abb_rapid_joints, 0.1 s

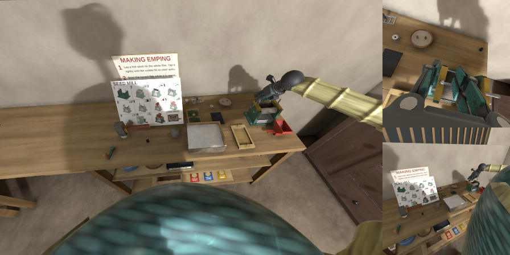R joints 93 62 85 107 71 58 37, 841 -321 182, 55 14 -82, 24 -97 -1, 37. Torso joints 631. Camera 126 11 675, 63 10 -77, 15 -99 0
MoveAbsJ [93.3,62.0,85.2,106.6,71.3,58.2,36.5], vmax, fine, tool0;
g_MoveTo 37.5;
Set_torso [630.8];

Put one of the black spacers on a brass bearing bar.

MoveAbsJ [95.0,60.7,85.5,103.5,73.1,59.6,35.8], vmax, fine, tool0;
